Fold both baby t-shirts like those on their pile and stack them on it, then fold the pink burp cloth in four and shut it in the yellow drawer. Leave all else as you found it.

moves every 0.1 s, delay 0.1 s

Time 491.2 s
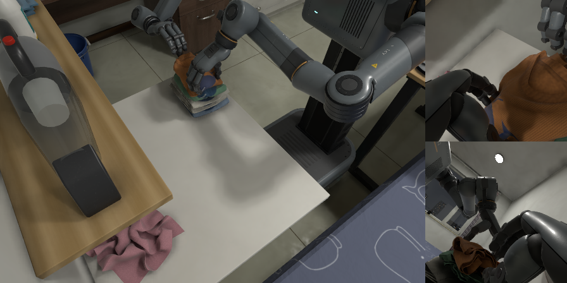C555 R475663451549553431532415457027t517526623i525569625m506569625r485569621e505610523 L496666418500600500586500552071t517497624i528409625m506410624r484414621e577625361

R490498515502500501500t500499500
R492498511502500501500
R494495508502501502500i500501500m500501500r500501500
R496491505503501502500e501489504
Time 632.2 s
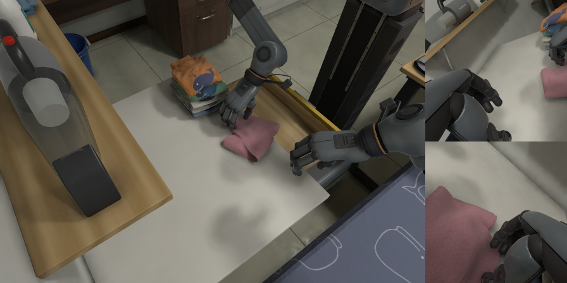C555 R523688396500600500420500440039t517519623i526574625m506574625r485575621e513614493 L557649332482598502598518489040t517481623i526425625m506425624r485425621e667567337

Rt500501500
hold
Ri500501500
Rt500503500i500498500m500497500r500497500
Rt501504500m500499500r501494500
Rt501511498i499493499m500497499r501494500
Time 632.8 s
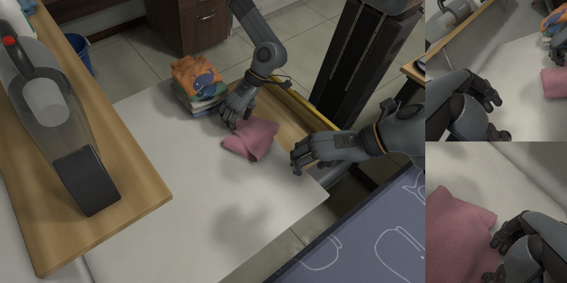C555 R523689396500600500419500441039t516519623i526574625m506574625r485574621e513615493 L557649332482598502598518489040t517481623i526425625m506425624r485425621e667567337

Rt502518497i499490498m500495499r500495500
Rt501516497i499490498m500495499
Rt501511497i499492498m500495499r500497500
Rt500507498i500494499m500496499r500496500
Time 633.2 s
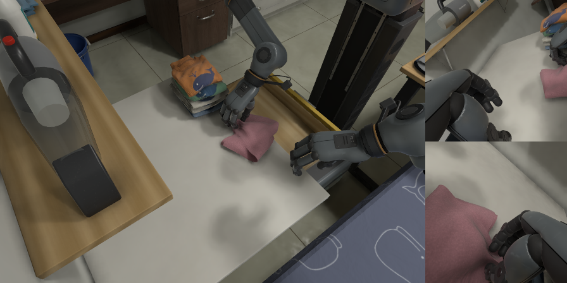C555 R523689396500600500419500441016t518534621i525564623m506569624r486567621e513615493 L557649332482598502598518489040t517481623i526425625m506425624r485425621e667567337

Rm500496500r500496500
Rt500503500i500497500m500496500r500496500
R500500500t501504500i500496500m500496500
Rt501505499i500495499m500496499r500497500
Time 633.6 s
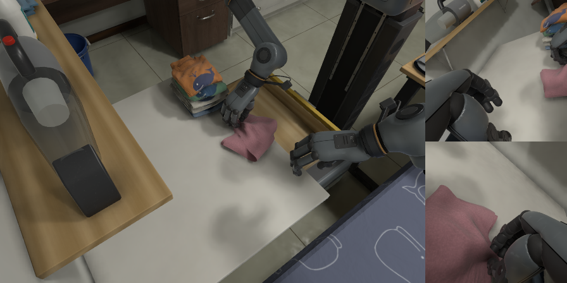C555 R523689396500600500420500441007t518539620i525560622m506565623r486563621e513615493 L557649332482598502598518489040t517481623i526425625m506425624r485425621e667567337

Rt501507498i500494499m500496499r500497500
Rm500496500r500497500
Rt501507498i500494499m500496500
Rt501508497r500498500
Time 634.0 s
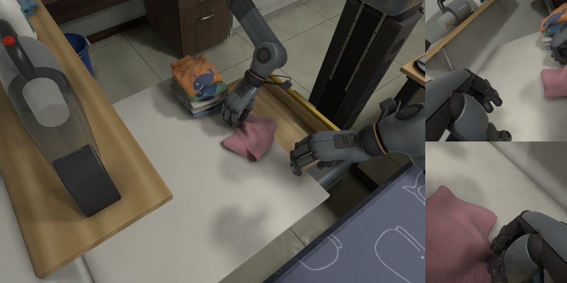C555 R523689396500600500420500441003t518540621i525558623m506561624r486559621e513615493 L557649332482598502598518489040t517481623i526425625m506425624r485425621e667567337

Rt501509497i499493498m500496499r500498500
Rt501510497m500496499r500498500
Rm500496499r500498500
Ri499493498
Rt501510497m500497500r500498500
hold
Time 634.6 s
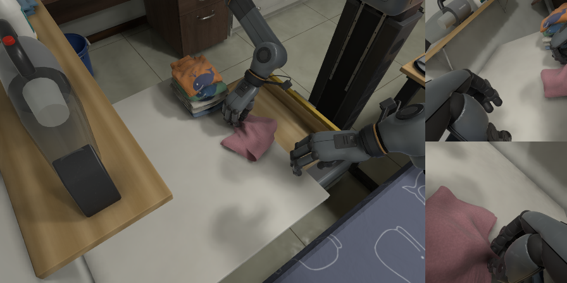C555 R523689396500600500420500441000t517541621i524557624m506558623r487555621e513615493 L557649332482598502598518489040t517481623i526425625m506425624r485425621e667567337

Rt502511496i499492497m500497499r500498500
Rm500496499
Rt502511496i499491497
hold
Rt502512496
Rr500499500
hold
Ri499490497m500496499
hold
R500498500t502513495r500499500
R500494499m500495498
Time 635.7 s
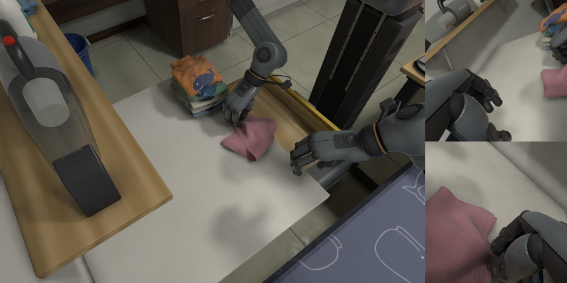C555 R523689396499600500420500441000t517540622i524556624m506557624r487552621e513615493 L557649332482598502598518489040t517481623i526425625m506425624r485425621e667567337

R499490497t502514495i499490496
R499486496r500499500
R499485496
R500486497e495493497
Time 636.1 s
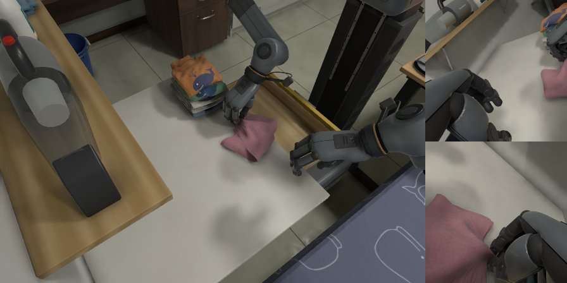C555 R523684395500600500420500441000t517540622i524556624m506556624r487551621e513614493 L557649332482598502598518489040t517481623i526425625m506425624r485425621e667567337

R499488497
R499491498
R500495499
hold
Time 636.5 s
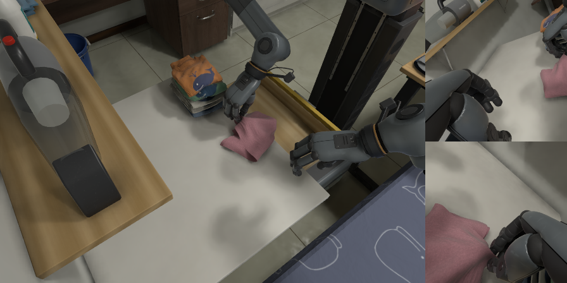C555 R522680394500600500420500441000t517540622i524556624m506556624r487551621e511612492 L557649332482598502598518489040t517481623i526425625m506425624r485425621e667567337

hold
R500500500
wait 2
R499495498499500501500
R499489496499499501500
R498485495499499502500
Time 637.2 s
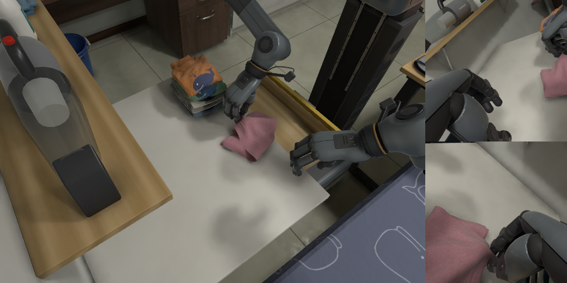C555 R522678393499600499420499440000t517540622i524556624m506556624r487551621e511611492 L557649332482598502598518489040t517481623i526425625m506425624r485425621e667567337

R498483494499498502500
R498480492498498502500
R497478492498498503500
R497476491498498503500e494490495
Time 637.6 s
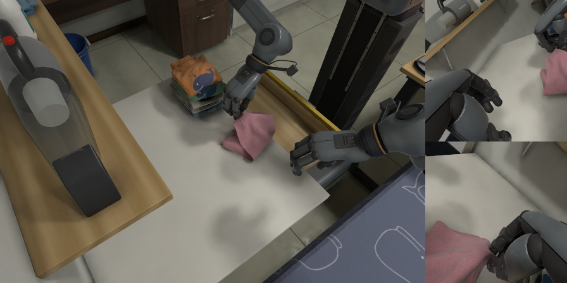C555 R521670390496600497421495439000t517540622i524556624m506556624r487551621e510609491 L557649332482598502598518489040t517481623i526425625m506425624r485425621e667567337

R497475490497498503500e493489495
R496473489497497503500e494489495
R496471489498497503500e494489495
R495470489498497503500e494489494
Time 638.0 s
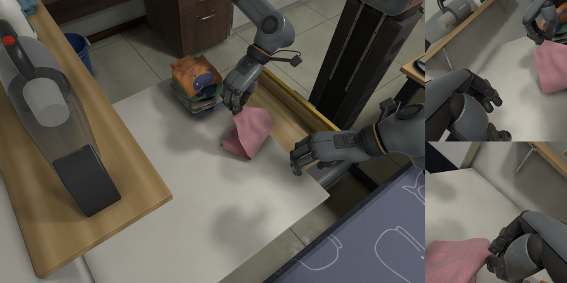C555 R519659385492599493424489436000t517540622i524556624m506556624r487551621e507605489 L557649332482598502598518489040t517481623i526425625m506425624r485425621e667567337

R495469488497497503500e494489494
R494468487497497503500e494488494
R494468487497497503500e495487493
R494468486497497503500e495487492
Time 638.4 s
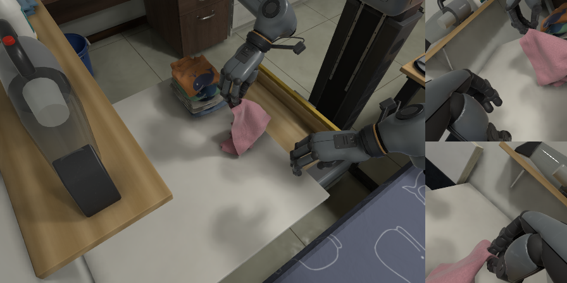C555 R517645380488599489428483433000t516540622i524556624m506556624r487551621e504600486 L557649332482598502598518489040t517481623i526425625m506425624r485425621e667567337

R494468486498498503500e495487492
R494468487498498503500e496487492
R494469488497497502500e496486493
R493470489497497502500
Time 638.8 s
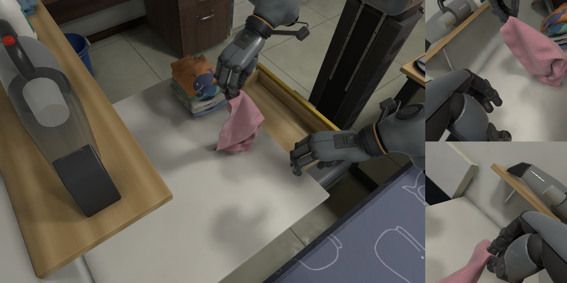C555 R514632374484598485431478431000t516540622i524556624m506556624r487551621e502594482 L557649332482598502598518489040t517481623i526425625m506425624r485425621e667567337

R494471490497498503500
R494471492497498503500
R495473493497498502500
R496474494497498502500
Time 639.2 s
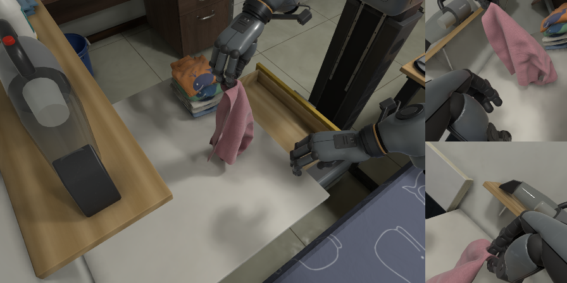C555 R511619370481596480434472430000t516541622i524556624m506556624r487551621e501589480 L557649332482598502598518489040t517481623i526425625m506425624r485425621e667567337

R496477495498499502500
R496479496498499503500e497489499
R497481497498499502500e498490498
R497484498498499502500e498491500
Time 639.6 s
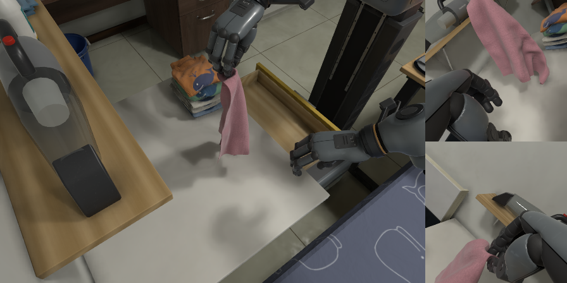C555 R510610368479595477436468430000t516541622i524556624m506556624r487551621e500585479 L557649332482598502598518489040t517481623i526425625m506425624r485425621e667567337

R498487498e499495499
R499493499499500501500e500498499
R500497500
hold
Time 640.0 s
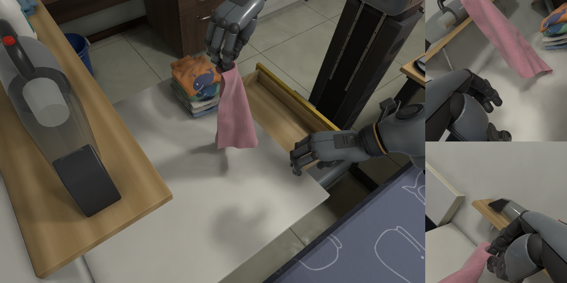C555 R509605367477594475438466430000t516541622i524556624m506556624r487551621e499583479 L557649332482598502598518489040t517481623i526425625m506425624r485425621e667567337

hold
hold
hold
hold
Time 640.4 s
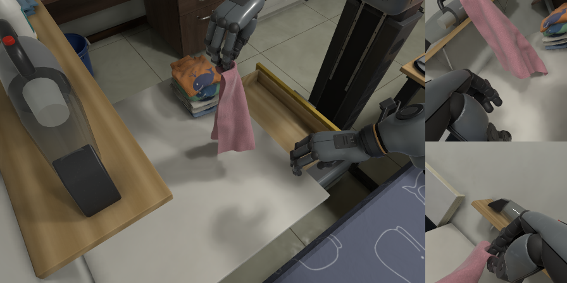C555 R509604367477594475438466430000t516541622i524556624m506556624r487551621e499583479 L557649332482598502598518489040t517481623i526425625m506425624r485425621e667567337

R500500500
hold
hold
hold
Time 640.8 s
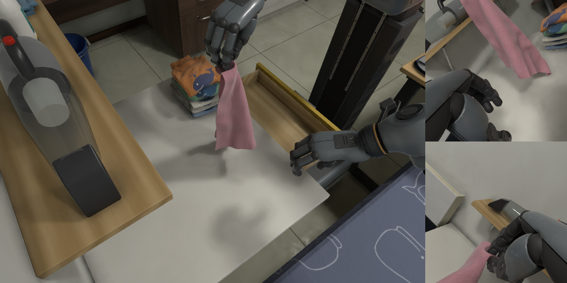C555 R509605367477594475438466430000t516541622i524556624m506556624r487551621e499583479 L557649332482598502598518489040t517481623i526425625m506425624r485425621e667567337

hold
hold
hold
hold
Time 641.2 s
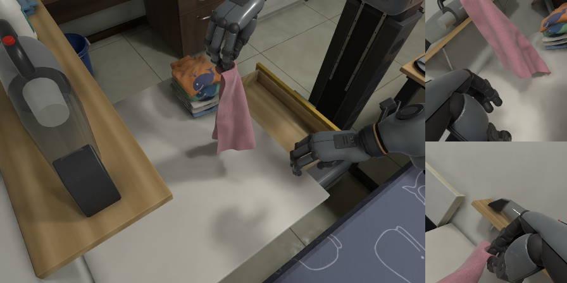C555 R509605367477594475438466430000t516541622i524556624m506556624r487551621e499583479 L557649332482598502598518489040t517481623i526425625m506425624r485425621e667567337

hold
hold
hold
hold
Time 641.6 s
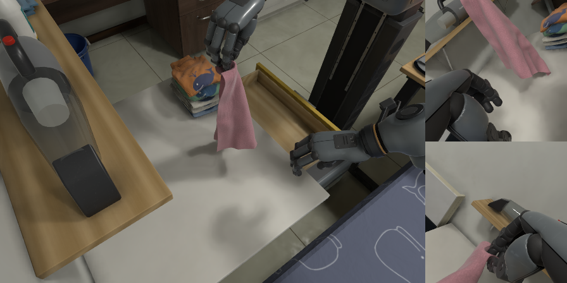C555 R509605367477594475438466430000t516541622i524556624m506556624r487551621e499583479 L557649332482598502598518489040t517481623i526425625m506425624r485425621e667567337

hold
hold
hold
hold
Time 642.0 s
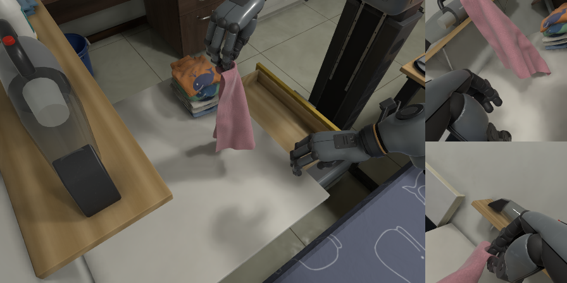C555 R509605367477594475438466430000t516541622i524556624m506556624r487551621e499583479 L557649332482598502598518489040t517481623i526425625m506425624r485425621e667567337

hold
hold
R501499501500498500500 L497500498501501499500
R503499502500497500500 L494500497502502498500
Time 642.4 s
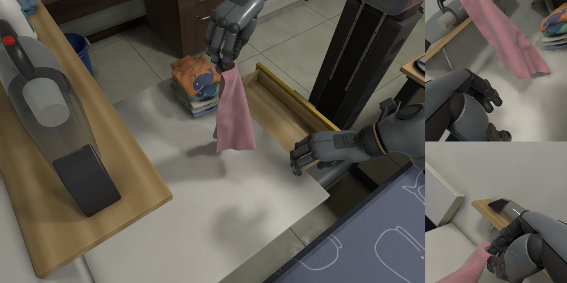C555 R509605367477594475438466430000t516541622i524556624m506556624r487551621e499583479 L557649332482598502598518489040t517481623i526425625m506425624r485425621e667567337

R503498503500496499500 L491500496502503498500
R504498503500495499500 L489500496503504498500
R505498504501494500500 L488500495503504498500
R506498505501494500500 L487501495503505498500t500499500r500501500
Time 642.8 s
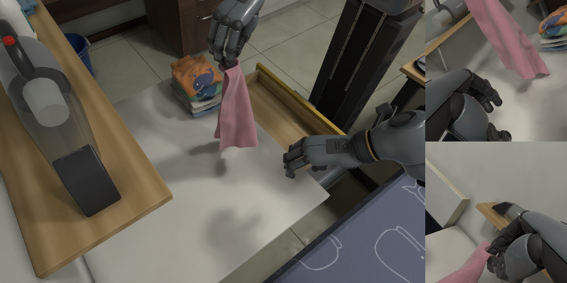C555 R511604368479594473443466425000t516541622i524556624m506556624r487551621e499582481 L553649330486599507598515485040t517481623i526425625m506425624r485425621e663570335

R507497505501493499500 L486501496504505497500i500501500m500501500
R506497505501493499500 L484501496504505497500
R506497505500492499500 L483501497504505497500e481516496
R507497505500492499500 L484501498504506497500
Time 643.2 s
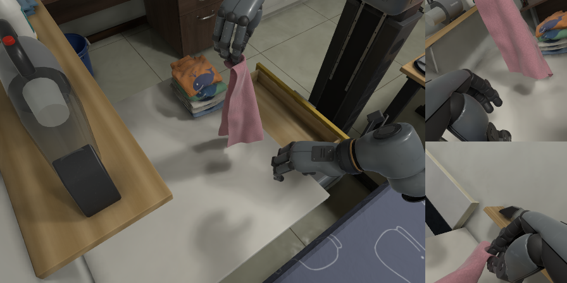C555 R513603370483595473450468419000t516541622i524556624m506556624r487551621e498582485 L547649329491599513597512479038t517480623i526426625m506426624r485426621e656576333

R507498505501492500500 L484501498504506496500
R508498505502491500500 L484501499504506496500
R507498505501491499500 L484501501505506496500
R507498505501491499500 L484502503505505496500
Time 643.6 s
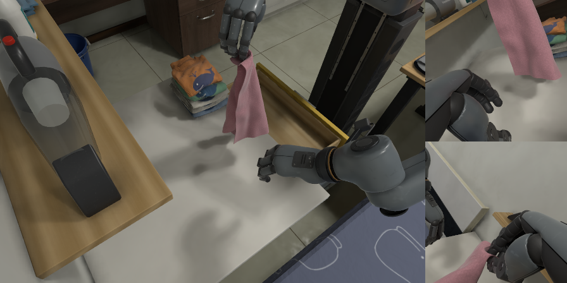C555 R517602372487595472461469413000t516541622i524556624m506556624r487551621e498580489 L540650328498598521595508470038t517480623i526426625m506426624r485426621e646582331

R506498505501492499500 L483502504504505496500
R507498504501492499500 L484502505504505496500
R507499504501492499500e499492507 L484502506504505496500
R506499504501492500500 L485502507503505497500t500501500
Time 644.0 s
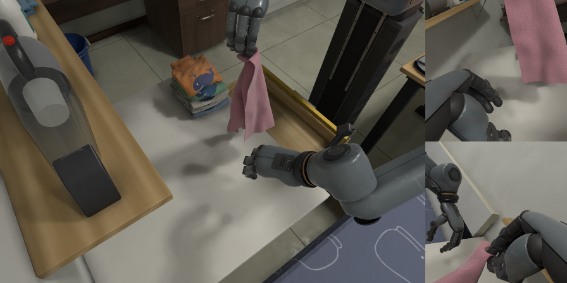C555 R520601374491596472472471409000t516541622i524556624m506556624r487551621e498579493 L534651331506596528593505464038t517480623i526426625m506426624r485426621e634586331

R505499504502493500500 L486502507503505497500
R505498504502494500500 L487501507503504497500
R505498503501494499500 L489501507503503497500
R504499502500495499500 L491502507502503497500
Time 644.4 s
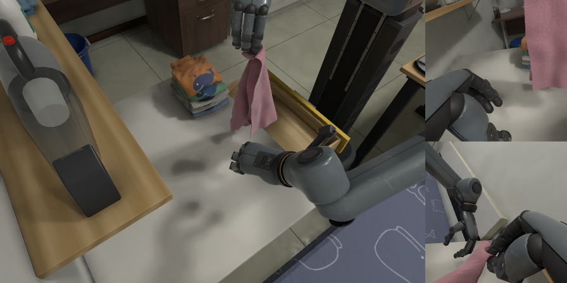C555 R522601375494596474481473405000t516541622i524555624m506556624r487551621e497576495 L528652334513594532590502457038t517481623i526426625m506426624r485426621e623588333

R503500502501496500500 L492501506502503498500
R503500502501496500500 L493501505501502498500
L496501503
hold
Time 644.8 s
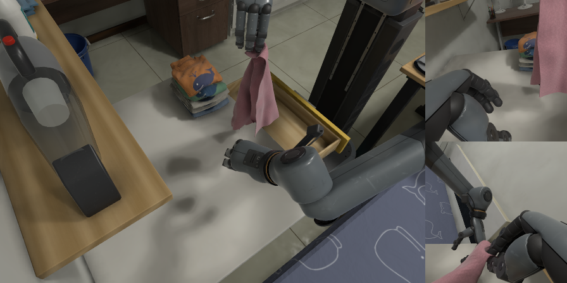C555 R523601376496597474487474404000t516541622i524555624m506556624r487551621e497575496 L524652336517593533589500454039t517481623i526426625m506426624r485426621e617589334

hold
hold
hold
hold
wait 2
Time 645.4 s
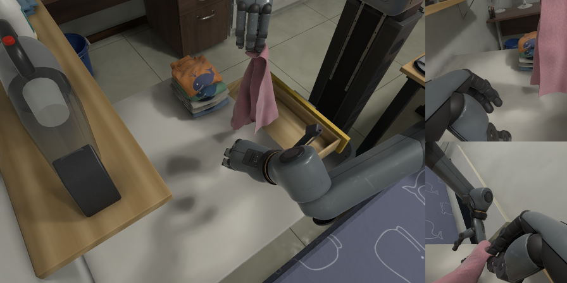C555 R524601376497597474487474404000t516541622i524555624m506556624r487551621e497575496 L525652336517593533589500454039t517481623i526426625m506426624r485426621e616589334

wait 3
L499500504501501500500
L498500508502502499500
L498500511502503499500
L498500513502503499500
L498500515502503499500
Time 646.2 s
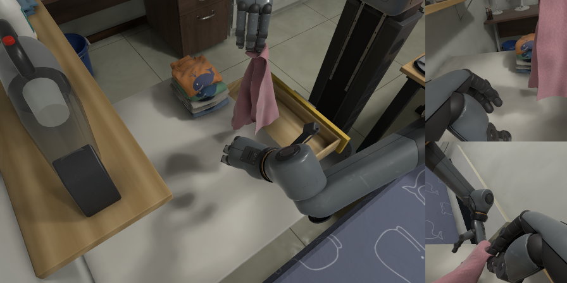C555 R524601376497597475487474404000t516541622i524555624m506556624r487551621e497575496 L524652339518592535588500453039t517481623i526426625m506426624r485426621e615590335

L499500517502503499500
L500501518502503499500
L501501519503503498500
L503501519
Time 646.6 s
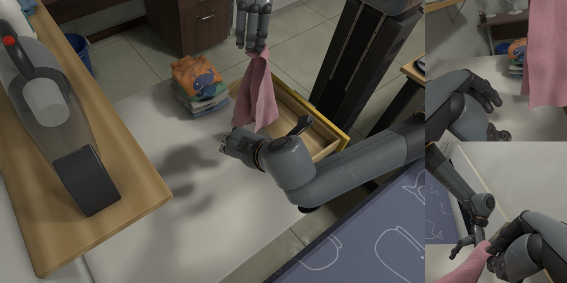C555 R524601376497597474487474404000t516541622i524555624m506556624r487551621e497575496 L524653346522591536585500448039t517481623i526426625m506426624r485426621e614590336

L504501519502501499500
L505503517502500499500
L506504517502500499500t500499500
L508504516
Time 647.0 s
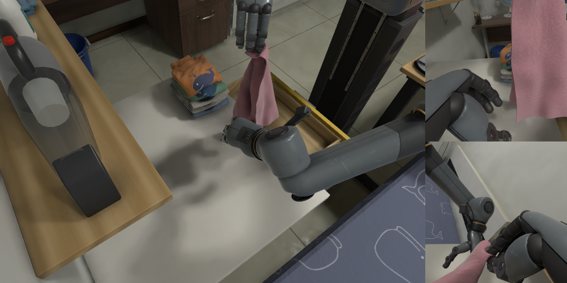C555 R524601376497597474487474404000t516541622i524555624m506556624r487551621e497575496 L525653354524589539585500447039t517481623i526426625m506426624r485426621e615591335

L508504514r500501500
L508503513t500496500i500502500m500501500
L507502511t500498500m500502500r500502500
L506501509t500496500i500502500
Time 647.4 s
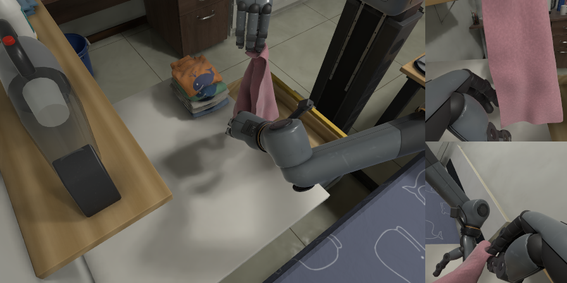C555 R524601376497597474487474404000t516541622i524555624m506556624r487551621e497575496 L528655361525588540585500447037t517479623i526426625m506426624r485426621e619592335

L505501508t500501500
Lt500501500
hold
L500500500
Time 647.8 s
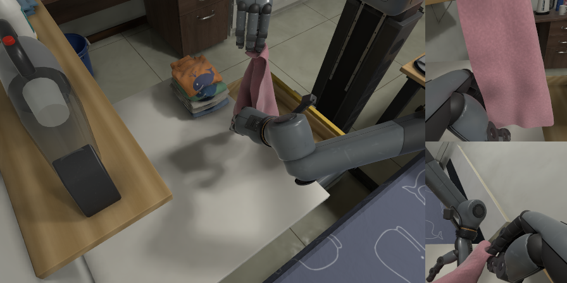C555 R524601376497597474487474404000t516541622i524555624m506556624r487551621e497575496 L530656364525588540584500447034t517478623i526428625m506428624r485428621e621592334

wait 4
Lt500495500i500505500m500505500r500505500
hold
Li500505500m500505500r500505500
Lt500496500i500505500m500505500r500505500
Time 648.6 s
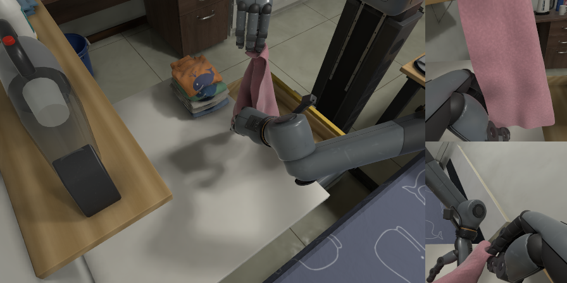C555 R524601376497597474487474404000t516541622i524555624m506556624r487551621e497575496 L530656364525588540585501447027t517475624i525432625m506431624r485431621e621592334

Lt500496500i500505500m500505500r500505500
Lt500496500i500505500m500505500r500505500
Lt500496500i500505500m500505500r500505500
Lt500496500i500505500m500505500r500505500
